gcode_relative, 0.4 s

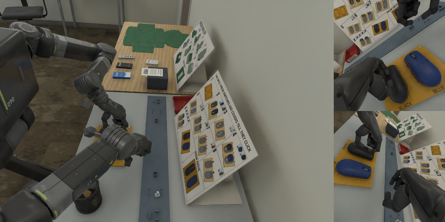R 466 -113 877, 0 -1 -100, 38 92 -1, 11, tips 18 28 106, 18 66 108, 6 43 74, -9 40 66, -21 39 59. L 370 56 834, -9 -11 -99, -100 1 9, 7, tips 17 -31 107, 18 -63 108, 6 -43 74, -10 -40 66, -21 -39 60. Base. Camera 525 -576 1493, 6 76 -65, 100 -2 7

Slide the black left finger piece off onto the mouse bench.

T1 G91 G1 X0.0 Y0.0 Z0.0 A0.0 B0.0 C0.0 S11.5
T2 G91 G1 X0.3 Y0.0 Z0.4 A0.0 B0.0 C0.0 S0.0
T2 M100 (thumb) 1.1 -0.5 -2.5
T2 M100 (index) 1.1 3.6 -3.1
T2 M100 (middle) 0.1 0.1 -3.7
T2 M100 (ring) 0.4 0.1 -2.5
T2 M100 (little) 0.7 0.0 -3.5
